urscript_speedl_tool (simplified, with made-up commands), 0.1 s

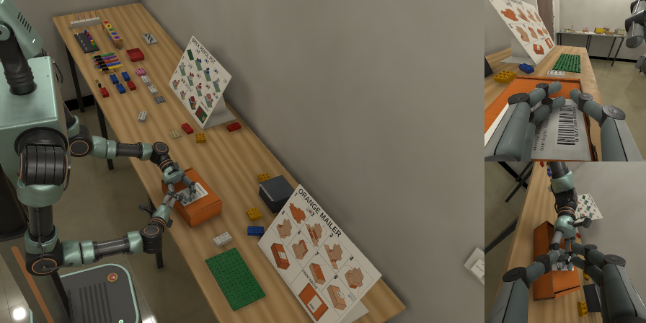R -195 1241 1076, 8 27 96, 51 -84 19, 20, tips 0 -19 145, 12 18 147, -12 18 147. L -128 1308 1145, 57 27 -77, -80 0 -59, 9, tips 0 16 145, 12 -14 147, -12 -7 144. Base. Camera 2158, 4 69 72, 100 -6 0

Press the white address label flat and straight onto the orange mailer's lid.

right: speedl(in_tool([0.000, 0.000, 0.000, 0.00, 0.00, 0.00]), a=5)
right: rq_move(215)
right: set_thumb([0.000, 0.000, 0.000])
right: set_index([0.000, 0.000, 0.000])
right: set_middle([0.000, 0.000, 0.000])
left: speedl(in_tool([0.004, -0.129, -0.005, 0.00, 0.00, 0.00]), a=5)
left: rq_move(228)
left: set_thumb([0.000, 0.000, 0.000])
left: set_index([0.000, 0.000, 0.000])
left: set_middle([0.000, -0.011, 0.012])
set_base([0.000, 0.000, 0.00])
